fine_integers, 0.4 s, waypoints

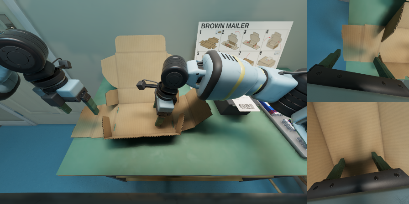R 473 -14 17, -1 21 -98, 100 7 0, 80. L 446 258 81, -1 -6 -100, -9 -99 6, 100. Base. Head 0 50. Camera 226 0 388, 65 0 -76, 0 -100 0
47330,-1407,1666,-20381,-21777,-2168,8039,44559,25844,8112,30762,-1402,-117,9982,0,0,0,15,8676

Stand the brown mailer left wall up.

47314,-1413,1314,-20407,-21799,-2202,8047,44459,27048,6365,31126,938,-83,10276,-7,2,3,22,8677
